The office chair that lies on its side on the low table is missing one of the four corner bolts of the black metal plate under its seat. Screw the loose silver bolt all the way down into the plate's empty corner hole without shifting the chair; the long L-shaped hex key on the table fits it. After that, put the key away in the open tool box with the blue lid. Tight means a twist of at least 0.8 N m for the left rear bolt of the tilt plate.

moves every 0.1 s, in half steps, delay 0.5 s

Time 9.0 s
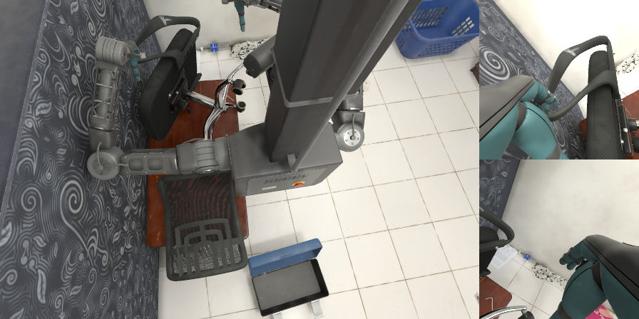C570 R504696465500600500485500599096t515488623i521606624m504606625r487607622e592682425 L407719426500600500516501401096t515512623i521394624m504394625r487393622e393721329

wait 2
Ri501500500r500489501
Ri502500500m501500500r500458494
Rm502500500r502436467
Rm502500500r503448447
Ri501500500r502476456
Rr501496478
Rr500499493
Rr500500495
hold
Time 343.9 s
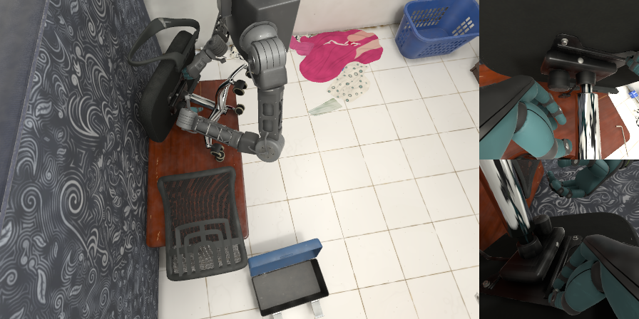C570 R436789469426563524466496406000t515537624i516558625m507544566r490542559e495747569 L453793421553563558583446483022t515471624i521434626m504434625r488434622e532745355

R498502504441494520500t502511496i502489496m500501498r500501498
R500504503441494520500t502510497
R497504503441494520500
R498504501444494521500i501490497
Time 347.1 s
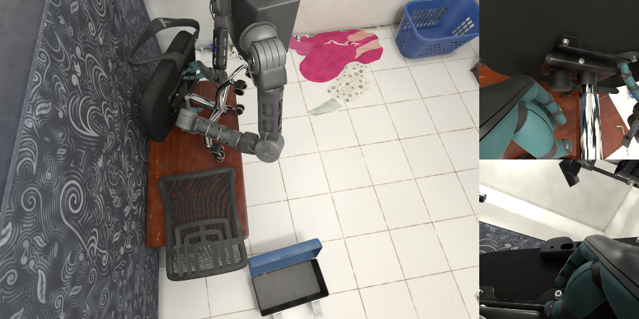C570 R437790468410490458511401501014t516525625i515565625m506543572r490540565e482757553 L453793421553563557583446483022t515471624i521434626m504434625r488434622e532745355

R500494494563504476500e566494497
R498494494560506478500e547508481
R498494491559506480500e507522474
R497496490559504480500e466534466
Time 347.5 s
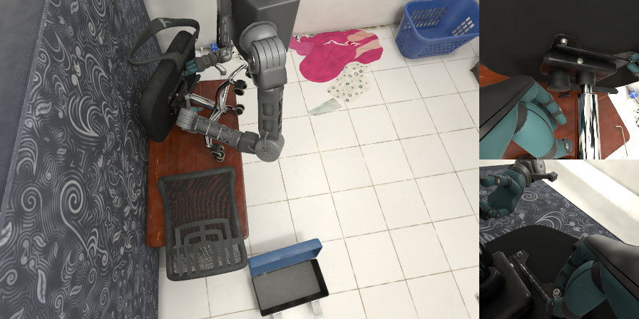C570 R437789469410537476485423438010t515529625i515565625m506543574r490540566e487743575 L453793422553563558583446483022t515471624i521434626m504434625r488434622e532745355

R495500491568506475500e447552443
R495502491582508470500e465568402
R495504488595508464500e487576360
R494506487604510460500e490572326
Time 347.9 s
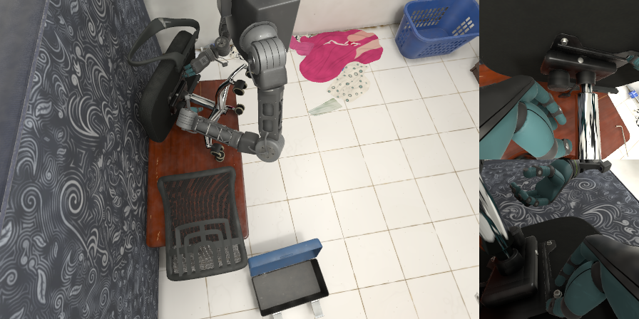C570 R438789469418558501471461412010t515529625i515565625m506543574r490540566e498742575 L453793422553563558582446483022t515471624i521434626m504434625r488434622e532745355

R494504490596510462500
R496500493560506476500
hold
hold
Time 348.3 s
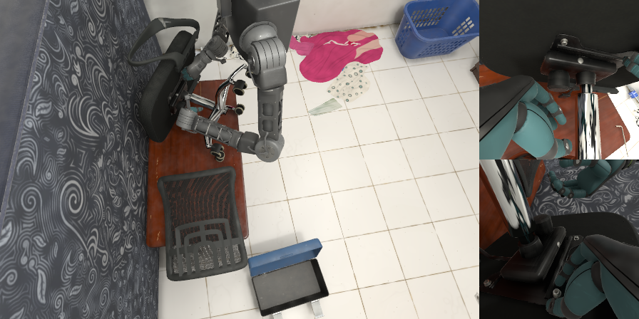C570 R436789469429562535464510407010t515529625i515565625m506543574r490540566e491751564 L453793422553563558583446483022t515471624i521434626m504434625r488434622e532746355

hold
hold
hold
R497502500
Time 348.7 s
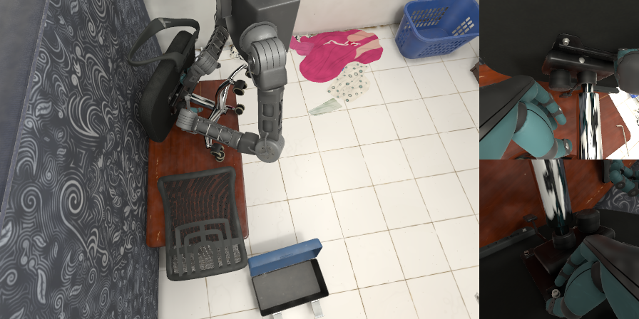C570 R436788467446543572469569435010t515529625i515565625m506543574r490540566e488762533 L453793420553563557583446484022t515471624i521434626m504434625r488434622e532745354

hold
hold
hold
Rt500506500i500497501
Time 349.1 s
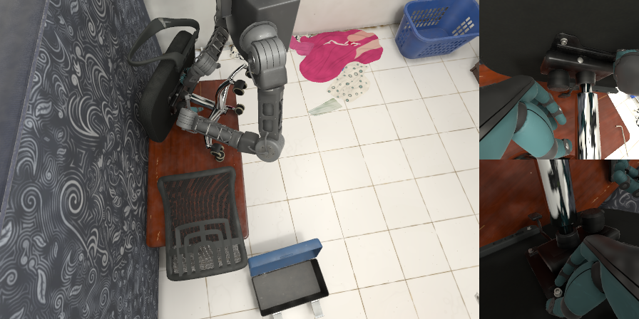C570 R436788468446543572469569435010t515529625i515565625m506543574r490540566e488762534 L453793421553563558583446483022t515471624i521434626m504434625r488434622e532745355

R496500501i500497500
Rt500506499i500496500
Rt500506500i500494500
Rt499506499i500496500
R500500500496500501500
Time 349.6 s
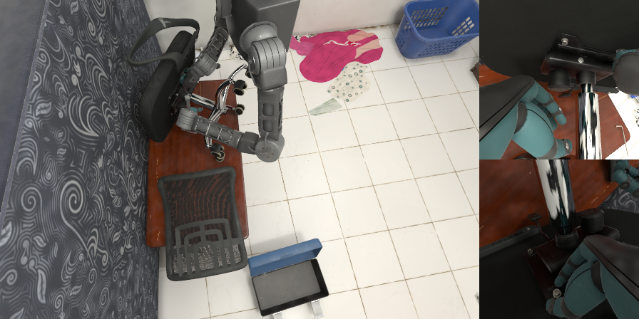C570 R436789468446543572469569435010t515529625i516564625m506543574r490540566e488762534 L453793421553563558583446483022t515471624i521434626m504434625r488434622e532745355

R500498503478498508500t499502499i500496499
R501496504459496516500t500507498i501492498m500500498r500500499
R502496509449494520500t501510497i502490497m500500497r500500497
R502496509444494521500t501511496m500500497
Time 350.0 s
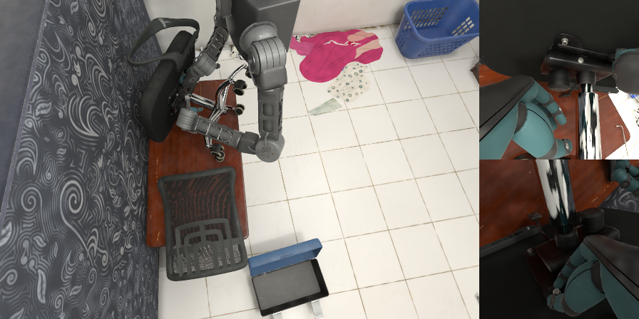C570 R436789468446543572469569435001t516535625i516560626m506543574r490540566e488762534 L453793421553563558583446483022t515471624i521434626m504434625r488434622e532745355

R501496507443494519500t501509497m500500497r500500497
R501498507444494521500t501509497i501490496m500500497r500500497
R501500507444494521500t501506498i500494497m500500497
R501502507443494522500i501494498m500500497r500500497
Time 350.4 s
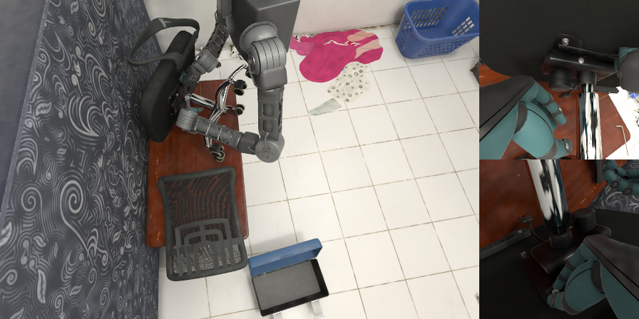C570 R436789468443550565466558426000t516536625i516557626m506543574r490540565e490761540 L453793421553563558583446483022t515471624i521434626m504434625r488434622e532745355

R501502507443494522500m500500497r500501498e492452569
R501502507444494521500t501508498
R500502506444494521500i501492498m500501498r500501499
R500502506444494521500t501507498i500493498m500501498r500501499
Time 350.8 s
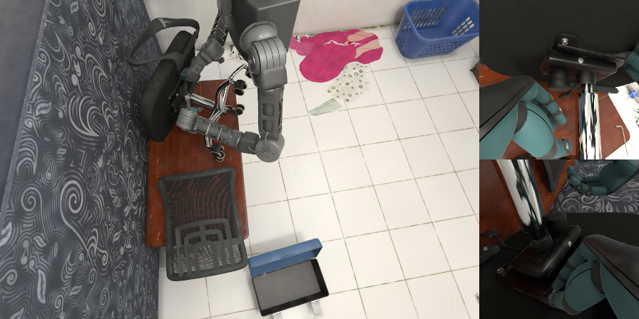C570 R436789469432562540464520409000t515537624i516557626m506544570r490541562e491753560 L453793421553563558583446483022t515471624i521434626m504434625r488434622e532745355

R500504506444494521500t501508497i500492497e473488515
R498504504441496520500t501510497i501491497m500500498r500501498
R498502504441494520500t502506498i501494498m500500499
R500502506441494520500t501507498i501493498r500500499
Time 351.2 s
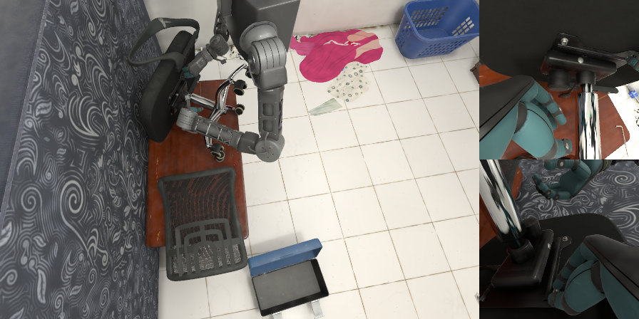C570 R436789469421561509470473409000t516537624i517557626m506544566r490541559e491742576 L453793421553563558583446483022t515471624i521434626m504434625r488434622e532745355

R500504506443494522500t501506498i500495498m500500501r500500501
R498506504444496521500i501495498
R498506501444496521500t501507498i501493498
R498506501443494519500t502508498i501492498
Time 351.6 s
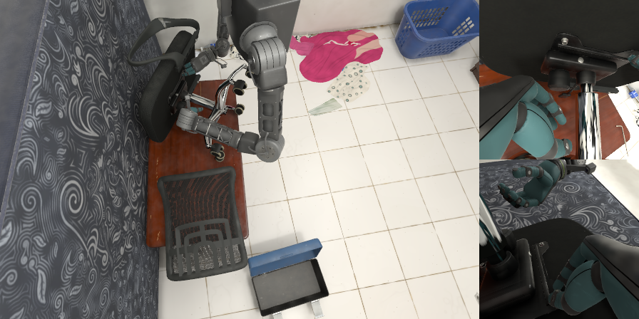C570 R436789469414549487478441422000t516537624i516557626m506545565r490542558e487741578 L453793421553563558583446483022t515471624i521434626m504434625r488434622e532745355

R497506500443494519500t502509497i501491497m500500499r500500499
R496506498443496519500t503510497i502490496m500500498
R496508498443496519500t503511497i502489496
R496508498446496519500
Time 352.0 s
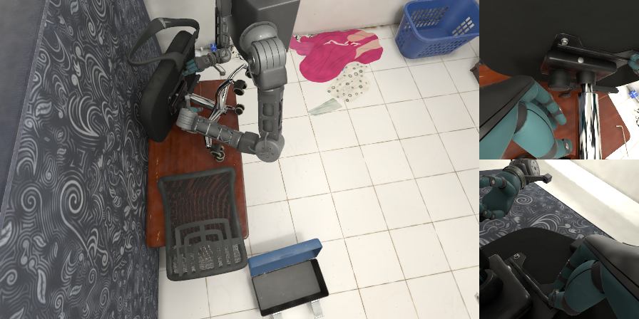C570 R436789470409527467492413451000t515537624i516557625m507545565r490543557e482745573 L453793421553563558583446483022t515471624i521434626m504434625r488434622e532745354

R496504498466498513500r500500499
R496500498485502504500
hold
Rt498509497i501491497
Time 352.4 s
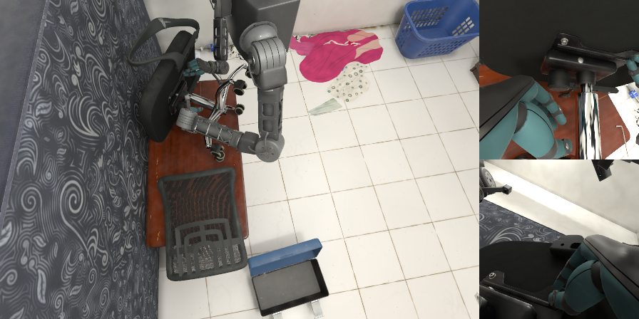C570 R437790470410499457507401488000t516537624i516557625m507545564r490543557e481754559 L453793421553563558583446483022t515471624i521434626m504434625r488434622e532745355

Rt497506498i501493498
Rt498498500i500498499
Rt499492502i500502500
R494502502t499490502i500504500
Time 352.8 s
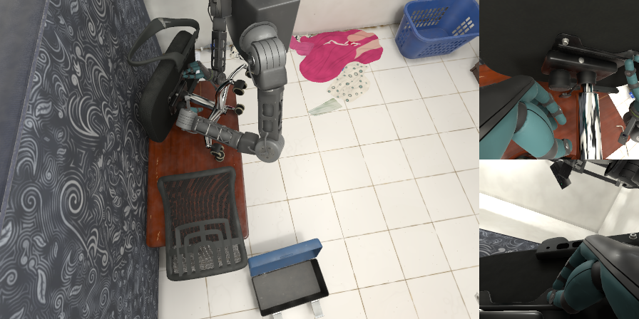C570 R436790469412479458516402514000t519539624i516556625m507545563r490543556e480759547 L453793421553563557583446483022t515471624i521434626m504434625r488434622e532745354

Rt498488502i499505500
Rt495485502i499508500m500501503r500498504
Rt494487501i499506500m500499504r500497506
Rt495493501m500499508r500498508
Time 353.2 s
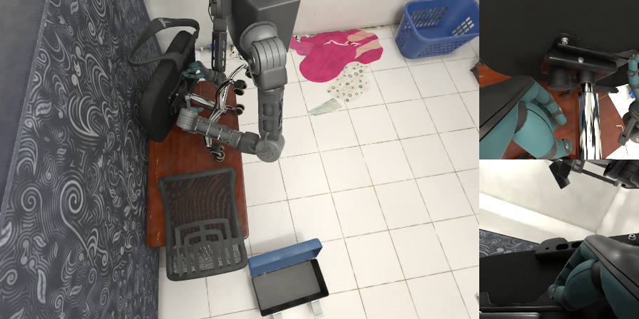C570 R437790469412479458516402514000t521545622i516556625m507545563r490543556e480759547 L453793421553563558583446483022t515471624i521434626m504434625r488434622e532745355

Rt494493501
R500500500m500501504r500500504
R504500499506500498500t499500500m500500502
R506496498535504486500t499501500m499500502
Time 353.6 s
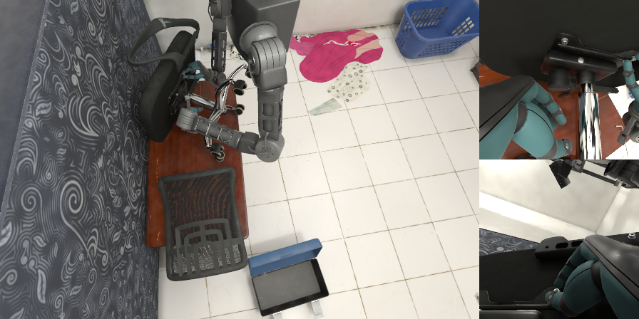C570 R436790470411480458516402514003t520534624i516560625m507545564r490542556e480759547 L453793421553563558583446483022t515471624i521434626m504434625r488434622e532745355

R506492498570508475500t500502500r500500501
R504488502594510466500m500500502
R503486500604510462500
R502486493598508465500
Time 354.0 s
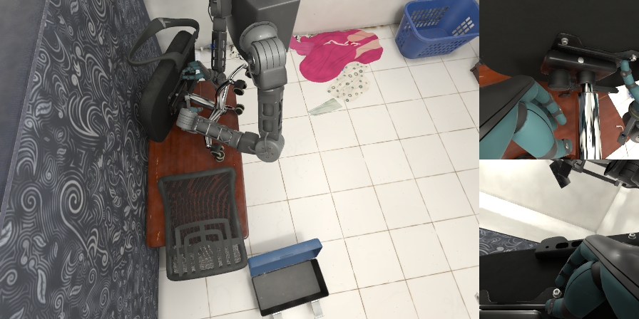C570 R436790470411480458516402514012t515527625i515565625m507544571r490540564e480759547 L453793421553563558583446483022t515471624i521434626m504434625r488434622e532745355

R502488490584506469500
R502492490571504472500e554474528
R501494492565504474500e563490507
R500494494564506477500e553504489
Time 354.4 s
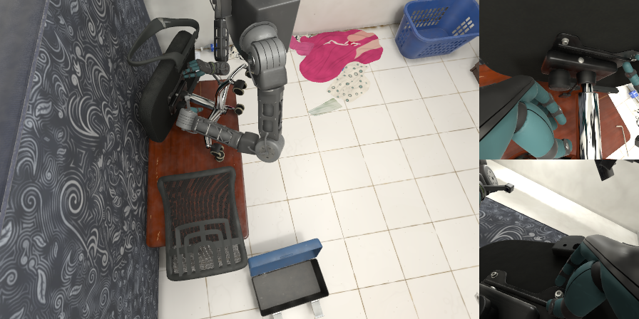C570 R437790469408510462500403474011t514528625i515565625m506544573r490540566e482751564 L453793421553563558583446483022t515471624i521434626m504434625r488434622e532745354

R498494494561506480500e512518477
R496496493560506478500e475530467
R495498491566506476500e471546446
R495500491576506473500e489562412
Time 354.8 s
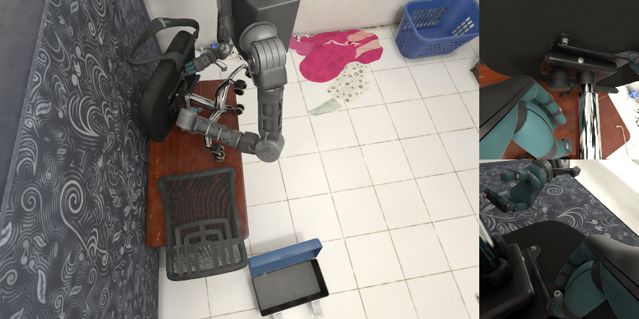C570 R437789469414548486478438424011t515528625i515565625m507544574r490540566e489741577 L453793421553563558583446483022t515471624i521434626m504434625r488434622e532745354

R498504488585506468500e502572378
R495506488595508464500e496572342
R491506489603510461500
R492502491576508470500
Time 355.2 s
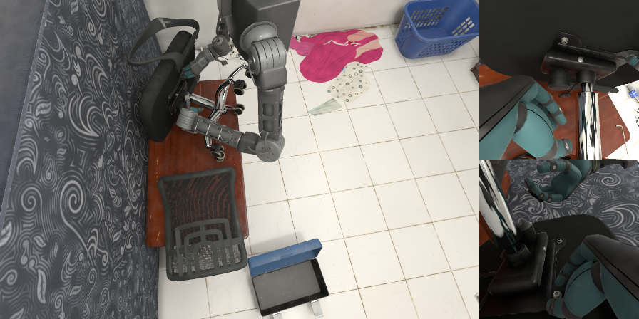C570 R437789469422561513467479408011t515528625i515565625m507544574r490540566e493744573 L453793421553563558583446483022t515471624i521434626m504434625r488434622e532745355

hold
hold
R499500508502500499500
hold
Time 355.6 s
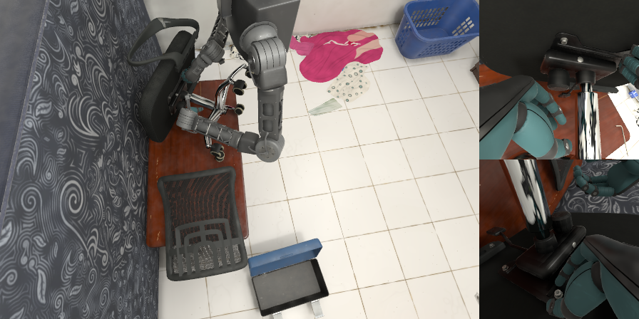C570 R436789469437557553464539415011t515528625i515565625m507544574r490540566e491758551 L453793421553563558582446483022t515471624i521434626m504434625r488434622e532746354

hold
Rt501504500i500498501
R497502503t500506500i500497501
Ri500496500
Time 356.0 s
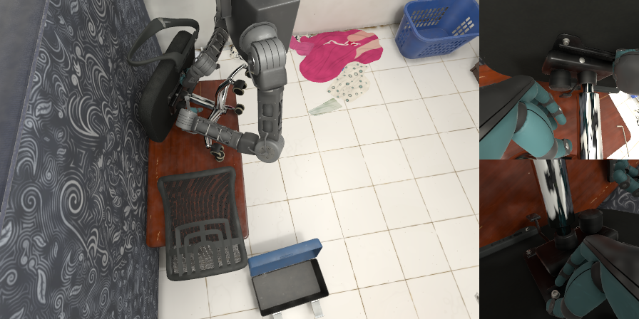C570 R436789468446544572469569435011t514528625i515565625m507544574r490540566e489762533 L453793421553563558583446483022t515471624i521434626m504434625r488434622e532745354

Rt500505500i501494500
Rt500505500i501494500
R498498501497500503500t499505500
R500496503479498510500t499506500i500499500
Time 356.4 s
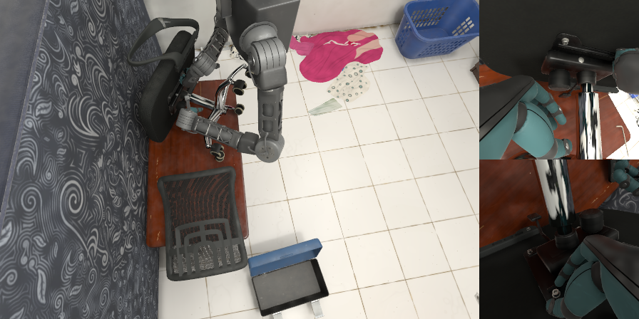C570 R436789468446544572470570435010t515529625i515564625m507544574r490540566e489762533 L453793421553563558583446483022t515471624i521434626m504434625r488434622e532745354

R501496504459496516500t499504498i500494498
R502496509446494519500t499508497i501490497m500500498r500501498
R501496510443494519500t500512495i502486495m500500497r500500497
R501498507444494521500t501510496i502487495m500500497
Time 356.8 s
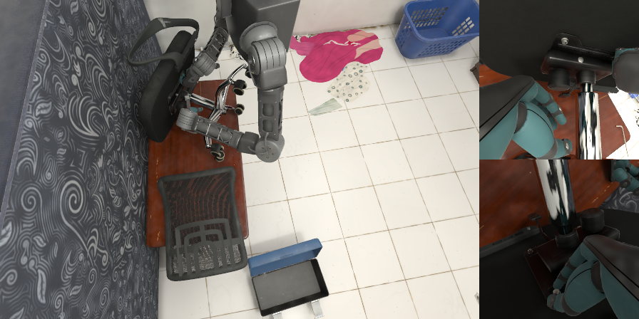C570 R435789468446544572469570435000t516535625i516558626m507544574r490540566e489762534 L453793421553563558583446483022t515471624i521434626m504434625r488434622e532745355

R501498507443494522500t501511496i502486495m500500497r500500497
R501500507443494522500i502487495m500500497r500500497
R499500508444494521500i502489496m500500497e494450580
R499502508444496521500m500500497r500500497
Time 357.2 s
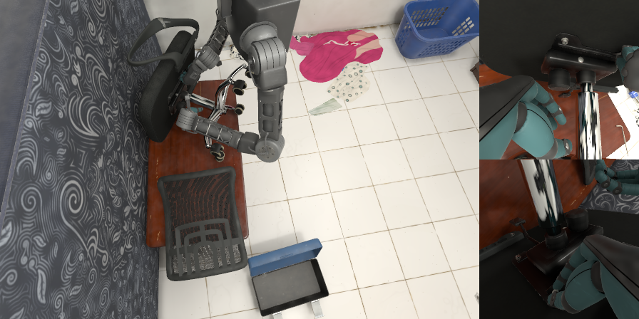C570 R436789468440554559466549420000t515537625i516558626m507544574r490540566e491760545 L453793421553563558583446483022t515471624i521434626m504434625r488434622e532745354

R499502508444496521500
R499504508444494521500m500500497r500501497e488466542
R498504507444494521500
R498504507443494522500
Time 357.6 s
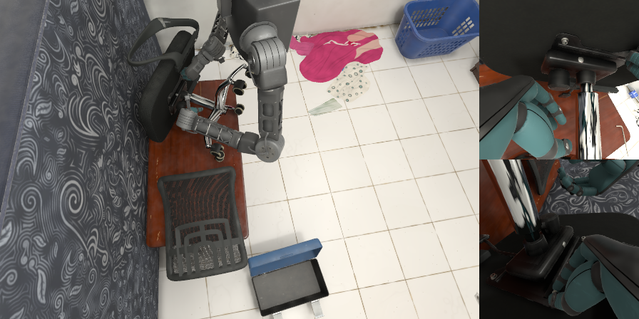C570 R436789469429563533465509407000t515537624i516556626m507544570r490540562e492751565 L453793421553563558583446483022t515471624i521434626m504434625r488434622e532745354

R497504505443496522500t503511497i502488496m500501497r500501499
R498504504443494522500
R498504504443494522500
R497506503441494520500r500501499
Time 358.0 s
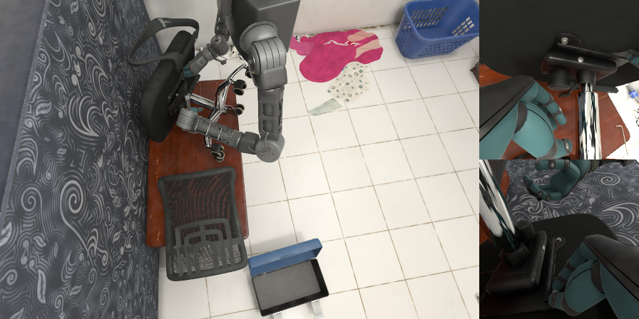C570 R436789469420560506470468410000t515537624i516556626m507544567r490541559e491742576 L453793421553563558582446483022t515471624i521434626m504434625r488434622e532745354

R497506503443496519500
R497506503443496519500
R496506501443496522500
R496508498443496522500
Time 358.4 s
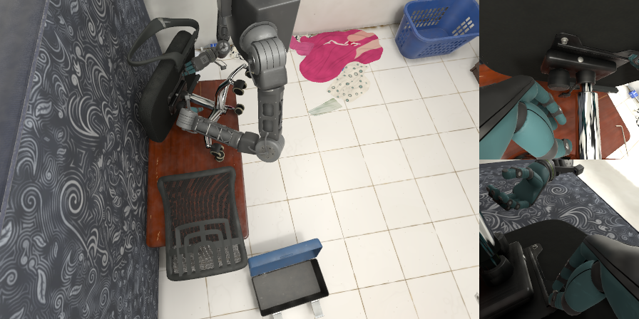C570 R436789470413544481481433429000t515537624i516556626m507545563r490542557e486741578 L453793421553563558582446483022t515471624i521434626m504434625r488434622e532746354

R496508498441496520500
R493506498441496520500
R493506498446496519500
R495504497465500511500
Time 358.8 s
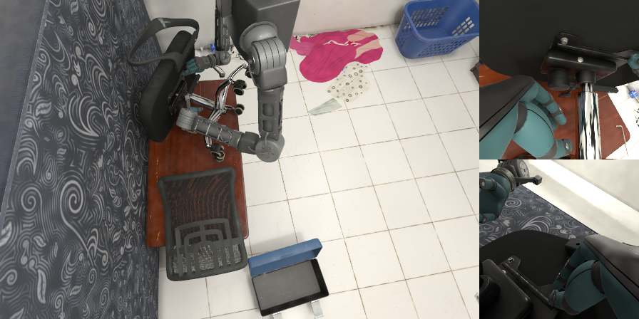C570 R436789470409517462497407464000t515537624i517557626m507545563r490543556e482749567 L453793421553563558583446483022t515471624i521434626m504434625r488434622e532746354

R495500497485502504500
hold
hold
Rt497504498
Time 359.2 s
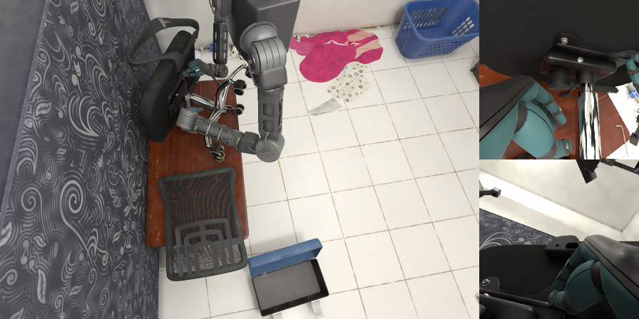C570 R436790470410491457510401499000t516538624i517557626m507545563r490543556e481756555 L453793421553563557583446483022t515471624i521434626m504434625r488434622e532746354

Rt497499500i500497498m500500502r500499502
Rt496490502i499506500m500499504r500498506
Rt496485502i498512500m500499509
Rt496483502i498512501m500499505r500499506
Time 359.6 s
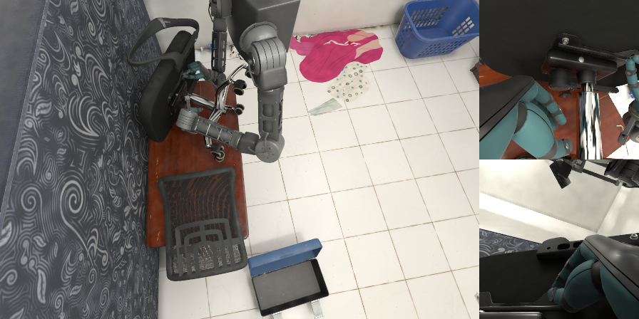C570 R436790469412480457516402514000t519544622i517553625m507545563r490543556e480759547 L453793421553563557583446483022t515471624i521434626m504434625r488434622e532746354

Rt496487501i498510501r500499505
R496500501t497490501i499503500m499500502
Rt496490502
Rt496490502i500499500
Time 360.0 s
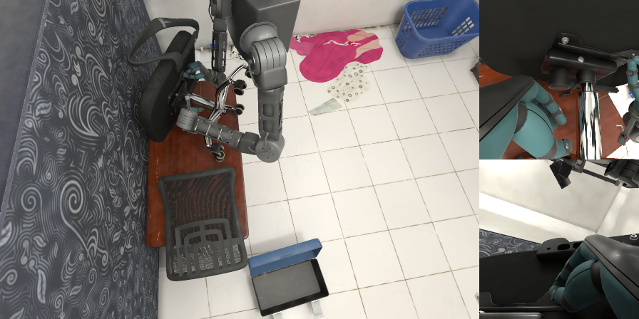C570 R437790469412480457516402514000t518542623i517555624m507544565r490541560e480759547 L453793421553563558582446483022t515471624i521434626m504434625r488434622e532746354

R498500501t495491502m500500502
R503498497506502498500t499500500m500500502
R505494496535504486500t499502500m500500502
R504490499569508473500t501504500
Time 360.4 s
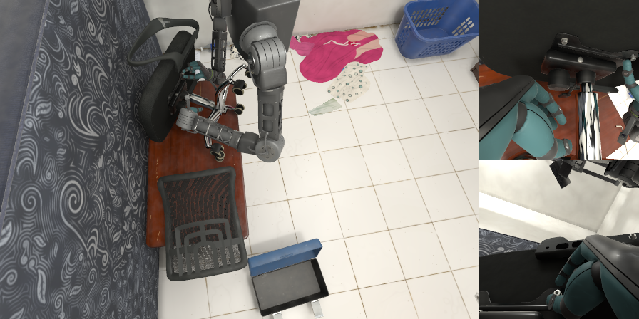C570 R436790469412480458516402514007t517533623i515566625m507544570r490540565e480759547 L453793421553563558583446483022t515471624i521434626m504434625r488434622e532746354

R505488503594510466500m500500501
R503488500604510462500t501502500
R502488493598508465500
R501488489582506470500
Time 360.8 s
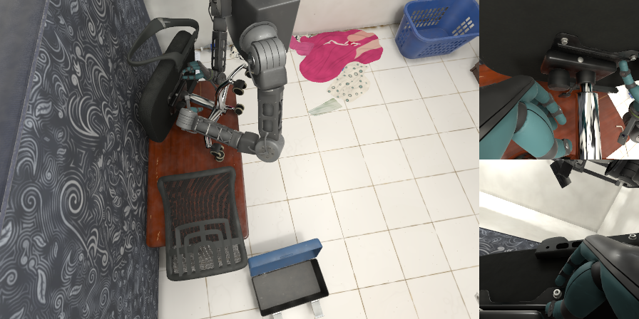C570 R436790469411481458515402513015t514524625i515566625m506543573r490540566e481759548 L453793421553563558583446483022t515471624i521434626m504434625r488434622e532746354

R502490490572506474500e553474526
R499492493566506476500
R500494494563504476500
R498496491560504478500e513518478
